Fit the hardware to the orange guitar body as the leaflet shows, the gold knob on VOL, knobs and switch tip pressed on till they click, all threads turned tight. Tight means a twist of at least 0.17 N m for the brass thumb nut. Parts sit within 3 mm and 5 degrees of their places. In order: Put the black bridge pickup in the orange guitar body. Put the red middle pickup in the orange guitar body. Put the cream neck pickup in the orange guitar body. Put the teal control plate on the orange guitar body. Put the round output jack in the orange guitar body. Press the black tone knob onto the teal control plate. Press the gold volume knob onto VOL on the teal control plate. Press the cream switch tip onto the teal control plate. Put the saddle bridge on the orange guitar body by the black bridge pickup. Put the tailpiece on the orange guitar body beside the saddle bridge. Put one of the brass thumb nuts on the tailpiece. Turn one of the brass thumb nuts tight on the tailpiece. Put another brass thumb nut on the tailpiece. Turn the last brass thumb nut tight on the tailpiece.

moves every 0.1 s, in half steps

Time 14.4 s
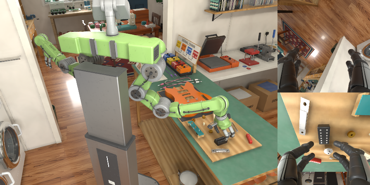C532 R617720484531594512464500593052t518466646i518534647m482534647r482466647e526679498 L318664663500584554446546429126t518574647i518426647m482426647r482574647e373644585

hold
hold
hold
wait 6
R502504499
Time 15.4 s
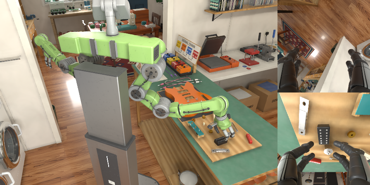C532 R617720485531594512464500593052t518466646i518534647m482534647r482466647e526679498 L318663663500584554446546429126t518574647i518426647m482426647r482574647e373644585

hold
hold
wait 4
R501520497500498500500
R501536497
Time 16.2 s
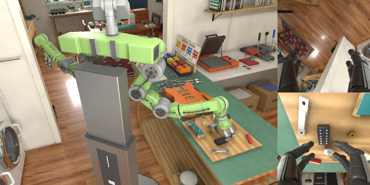C532 R617721485531594512464500593052t518466646i518534647m482534647r482466647e526679498 L318663663500584554446546429126t518574647i518426647m482426647r482574647e373644585

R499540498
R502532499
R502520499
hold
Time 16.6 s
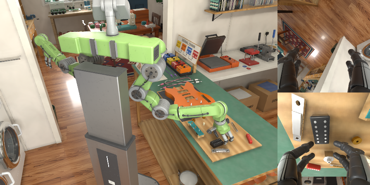C532 R617729485531594512463500593052t518466646i518534647m482534647r482466647e525682498 L318663663500584554446546429126t518574647i518426647m482426647r482574647e373644585

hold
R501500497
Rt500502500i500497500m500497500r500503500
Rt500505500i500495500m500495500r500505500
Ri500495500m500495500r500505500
